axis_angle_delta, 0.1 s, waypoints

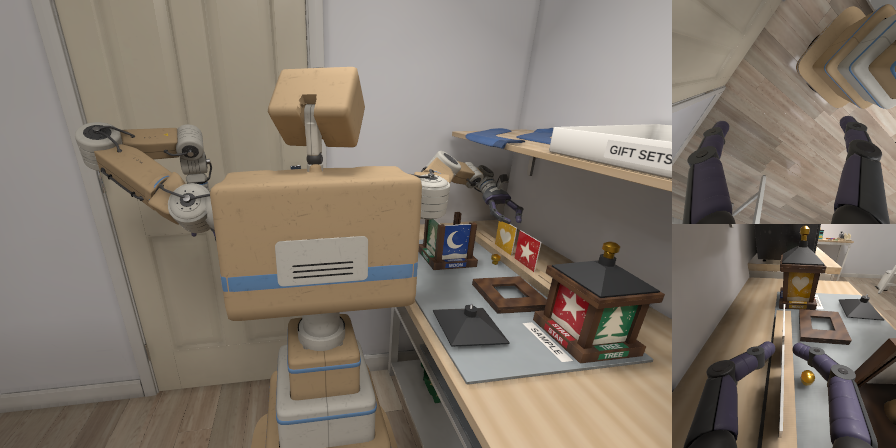R 212 -649 154, -92 0 -39, 0 100 0, 20, tips 0 -19 146, 0 18 147. L 274 330 129, -1 0 -100, -72 -70 1, 126, tips 0 75 146, 0 -74 147. Base. Camera -737 49 543, 93 -12 -36, -13 -99 -1

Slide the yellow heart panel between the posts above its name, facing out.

right position: 0.0 0.0 -0.6; gripper: 2.1; thumb: 0.0 0.0 0.0; index: 0.0 0.1 0.0
left position: 0.0 0.0 0.0; rotation: -0.21 0.86 0.47 0.7
base: 0.0 0.1 0.0
